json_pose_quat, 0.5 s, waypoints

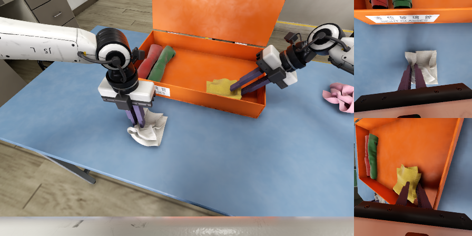R 565 -216 32, 16 55 -82, -23 -78 -57, 24. L 436 123 15, 0 0 -100, -17 -99 0, 12. Base. Head 0 55. Camera 141 0 460, 57 0 -82, 0 -100 0
{"right": {"position": [0.565, -0.216, 0.032], "rotation": [0.298, -0.943, 0.138, -0.043], "gripper": 0.024}, "left": {"position": [0.436, 0.123, 0.015], "rotation": [0.001, 0.996, -0.084, 0.002], "gripper": 0.012}, "base": [0.000, 0.000, 0.000], "head": [-0.001, 0.959]}

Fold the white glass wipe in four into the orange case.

{"right": {"position": [0.560, -0.231, 0.050], "rotation": [0.298, -0.943, 0.142, -0.043], "gripper": 0.027}, "left": {"position": [0.435, 0.123, 0.011], "rotation": [0.001, 0.996, -0.088, 0.001], "gripper": 0.006}}
